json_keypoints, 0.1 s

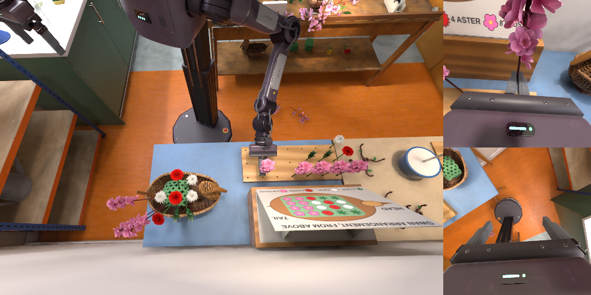R 402 -190 537, 0 -1 -100, 0 -100 1, 110. L 384 552 112, 79 35 -49, 40 -92 -1, 2. Base. Camera 659 493 960, -34 -16 -92, -39 92 -2
{"right": {"points": [401.4, -188.9, 656.9, 401.6, -124.7, 536.4, 401.5, -254.7, 537.3]}, "left": {"points": [288.6, 509.0, 171.3, 388.4, 541.3, 112.0, 379.5, 561.8, 112.3]}, "base": [0.0, 0.0, 0.000]}

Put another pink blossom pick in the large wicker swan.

{"right": {"points": [401.0, -190.1, 656.6, 401.2, -125.7, 536.2, 401.1, -255.7, 536.9]}, "left": {"points": [307.4, 478.6, 199.8, 405.9, 503.3, 135.1, 398.8, 522.5, 134.7]}, "base": [0.1, 0.0, 0.000]}
